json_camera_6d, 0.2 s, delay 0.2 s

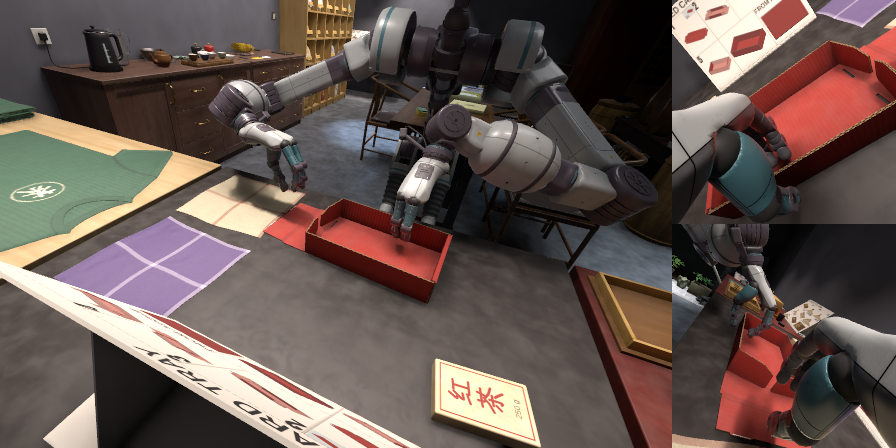R -116 -104 779, 26 93 27, 72 0 -69, 38, tips 22 29 153, 30 87 155, 6 87 154. L 167 6 746, -8 82 56, 46 -47 75, 37, tips 21 -29 153, 30 -87 155, 6 -87 155. Base. Camera 1271, 10 -82 -56
{"right": {"position": [-0.116, -0.104, 0.779], "rotation": [0.641, -0.377, 0.668, 0.723, 0.004, -0.691], "gripper": 0.038, "thumb": [0.022, 0.029, 0.153], "index": [0.030, 0.087, 0.155], "middle": [0.006, 0.087, 0.154]}, "left": {"position": [0.167, 0.006, 0.746], "rotation": [-0.884, -0.319, 0.341, 0.460, -0.469, 0.754], "gripper": 0.037, "thumb": [0.021, -0.029, 0.153], "index": [0.030, -0.087, 0.155], "middle": [0.006, -0.087, 0.155]}, "base": [0.000, 0.000, 0.000]}

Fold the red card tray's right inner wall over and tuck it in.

{"right": {"position": [-0.128, -0.082, 0.804], "rotation": [0.526, -0.436, 0.730, 0.781, -0.091, -0.618], "gripper": 0.037, "thumb": [0.021, 0.029, 0.153], "index": [0.030, 0.087, 0.155], "middle": [0.006, 0.087, 0.154]}, "left": {"position": [0.167, 0.010, 0.748], "rotation": [-0.884, -0.319, 0.341, 0.460, -0.468, 0.755], "gripper": 0.038, "thumb": [0.022, -0.029, 0.153], "index": [0.030, -0.087, 0.155], "middle": [0.006, -0.087, 0.155]}, "base": [0.000, 0.000, 0.000]}
